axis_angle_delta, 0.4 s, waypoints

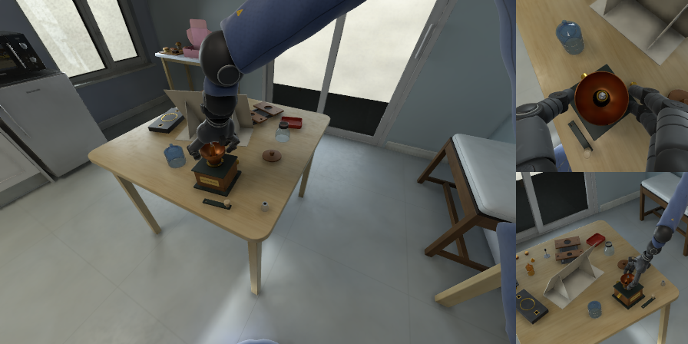R 695 139 150, 43 26 -87, 51 -86 0, 90, tips 0 -58 177, 15 55 178, -15 54 178. Base. Camera 139 -5 554, 74 -2 -68, -3 -100 0

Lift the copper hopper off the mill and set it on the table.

position: 0.0 0.0 0.0; gripper: 7.8; thumb: 0.0 0.4 0.0; index: 0.0 -0.3 0.0; middle: 0.0 -1.0 0.0
base: 0.0 0.0 0.0
